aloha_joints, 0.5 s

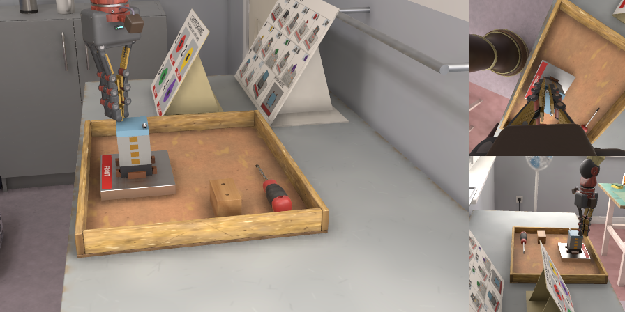R joints -27 18 40 100 0 23 -101, 463 217 136, 0 0 -100, 79 61 0, 8. Torso joints 352. Base. Camera 616 -842 494, 5 92 -40, 100 -5 0
[-0.463, 0.313, 0.690, 1.740, 0.002, 0.394, -1.768, 0.06, 0.352, 0.000, 0.000, 0.000]

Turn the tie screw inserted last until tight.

[-0.458, 0.322, 0.687, 1.724, 0.001, 0.403, -0.575, 0.00, 0.352, 0.000, 0.000, 0.000]
